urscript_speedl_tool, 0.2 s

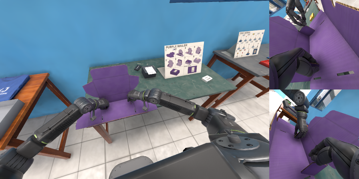R -36 510 365, -37 91 18, -82 -41 40, 0, tips 11 39 102, 20 41 105, 2 42 106, -11 41 102, -23 44 92. L -212 573 340, -17 97 20, -78 0 -63, 0, tips 13 -33 104, 17 -44 104, 3 -43 105, -10 -44 101, -23 -43 92. Base. Camera 1373, 0 74 67, 100 0 0

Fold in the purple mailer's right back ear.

speedl(in_tool([0.112, -0.153, -0.134, -0.59, -0.09, 0.02]), a=5) # right
rq_move(254) # right
set_thumb([0.000, 0.000, 0.000]) # right
set_index([0.000, 0.000, 0.000]) # right
set_middle([0.000, 0.000, 0.000]) # right
set_ring([0.000, 0.000, 0.000]) # right
set_little([0.000, 0.000, 0.000]) # right
speedl(in_tool([0.004, 0.005, -0.004, 0.00, 0.00, 0.00]), a=5) # left
rq_move(255) # left
set_thumb([0.000, 0.000, 0.000]) # left
set_index([-0.003, 0.009, -0.002]) # left
set_middle([0.000, 0.000, 0.000]) # left
set_ring([0.000, 0.006, 0.001]) # left
set_little([0.001, 0.005, -0.001]) # left
set_base([0.000, 0.000, 0.00])
